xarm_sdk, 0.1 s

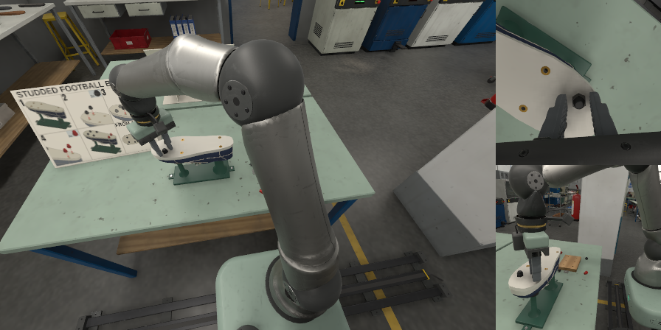R 454 338 182, 0 0 -100, -63 78 0, 27. Camera 6 138 631, 60 -10 -79, -16 -99 0
arm.set_servo_cartesian([453.7, 337.9, 181.6, 179.9, 0.0, -141.3])
arm.set_gripper_position(205)

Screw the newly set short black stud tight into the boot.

arm.set_servo_cartesian([453.7, 337.8, 181.6, 179.9, 0.1, -141.4])
arm.set_gripper_position(0)
